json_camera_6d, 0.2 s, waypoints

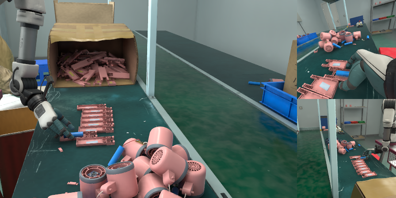R -265 112 968, 67 64 38, 21 33 -92, 37, tips 15 11 124, 15 82 126, 6 43 74, -10 40 66. Camera 457, 3 -94 -33
{"arm": {"position": [-0.265, 0.112, 0.968], "rotation": [0.711, -0.699, -0.084, 0.212, 0.326, -0.921], "gripper": 0.037, "thumb": [0.015, 0.011, 0.124], "index": [0.015, 0.082, 0.126], "middle": [0.006, 0.043, 0.074], "ring": [-0.010, 0.040, 0.066]}}

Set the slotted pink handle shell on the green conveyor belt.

{"arm": {"position": [-0.266, 0.118, 0.969], "rotation": [0.771, -0.636, -0.041, 0.222, 0.327, -0.919], "gripper": 0.037, "thumb": [0.015, 0.011, 0.124], "index": [0.015, 0.083, 0.126], "middle": [0.006, 0.043, 0.074], "ring": [-0.010, 0.040, 0.066]}}
